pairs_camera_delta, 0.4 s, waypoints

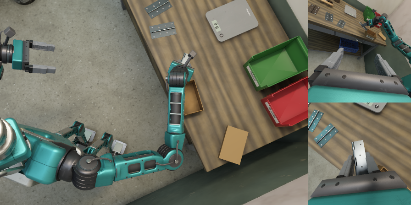R 132 -166 1051, 23 -38 90, 92 39 -6, 37. L -377 -162 871, 87 3 50, 23 86 -46, 94. Camera 1106, 0 -15 -99

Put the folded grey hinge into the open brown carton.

R: position x=+23 y=+109 z=-27 rotation rx=-0.3 ry=-4.2 rz=-28.1 grip=-7 | L: position x=+0 y=+0 z=+0
